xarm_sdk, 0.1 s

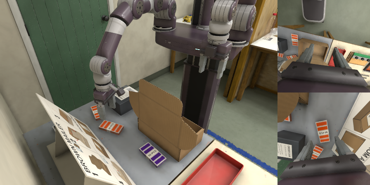R 589 -133 108, 1 1 -100, 96 27 1, 72. L 311 190 285, 0 1 -100, 10 99 1, 64. Base. Camera 986 385 643, -63 -53 -57, -63 78 -3
right.set_servo_cartesian([588.9, -132.7, 108.2, 179.4, -0.2, 105.7])
right.set_gripper_position(651)
left.set_servo_cartesian([311.3, 190.0, 284.7, 179.7, -0.1, 174.0])
left.set_gripper_position(579)
base.move(0.0, 0.0, 0.0)

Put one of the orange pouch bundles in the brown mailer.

right.set_servo_cartesian([590.2, -133.4, 108.3, 179.2, -0.2, 105.7])
left.set_servo_cartesian([311.4, 190.0, 284.7, 179.7, -0.2, 174.0])
